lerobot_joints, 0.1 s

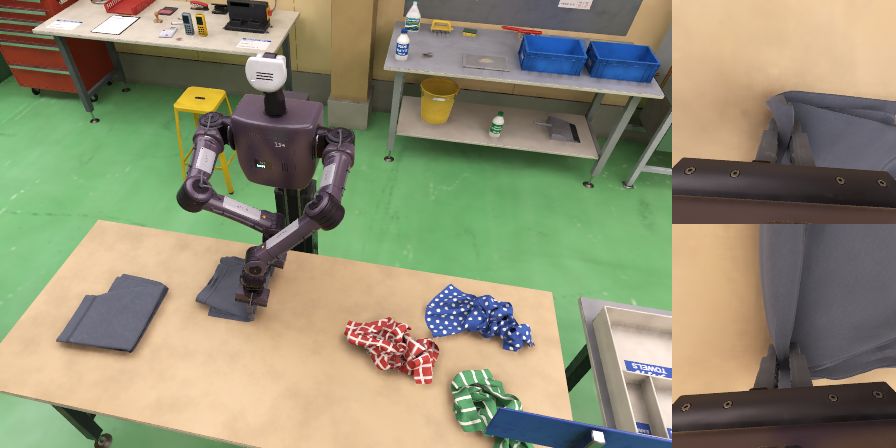R joints 85 -6 -126 99 -66 -8 15, 294 -5 820, 0 -18 -98, 0 -98 18, 11. L joints 88 6 -129 79 -41 7 -8, 473 -16 819, 0 -18 -98, 8 -98 18, 12. Torso joints 797. Base. Camera 1318 448 2217, -68 -13 -72, -19 98 1
{"right_j1.pos": 85.1, "right_j2.pos": -5.6, "right_j3.pos": -125.9, "right_j4.pos": 99.4, "right_j5.pos": -65.6, "right_j6.pos": -7.8, "right_j7.pos": 15.1, "right_grip.pos": 10, "left_j1.pos": 88.0, "left_j2.pos": 5.6, "left_j3.pos": -128.6, "left_j4.pos": 78.7, "left_j5.pos": -41.3, "left_j6.pos": 7.2, "left_j7.pos": -8.5, "left_grip.pos": 11, "t1.pos": 797.2, "forward.pos": 0.0, "left.pos": 0.0, "turn_left.pos": 0.0}

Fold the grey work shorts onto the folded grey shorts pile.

{"right_j1.pos": 84.8, "right_j2.pos": -5.6, "right_j3.pos": -126.2, "right_j4.pos": 99.3, "right_j5.pos": -65.3, "right_j6.pos": -8.0, "right_j7.pos": 15.0, "right_grip.pos": 5, "left_j1.pos": 87.8, "left_j2.pos": 5.4, "left_j3.pos": -128.6, "left_j4.pos": 78.3, "left_j5.pos": -41.5, "left_j6.pos": 7.4, "left_j7.pos": -8.5, "left_grip.pos": 5, "t1.pos": 796.7, "forward.pos": 0.0, "left.pos": -0.2, "turn_left.pos": 0.0}
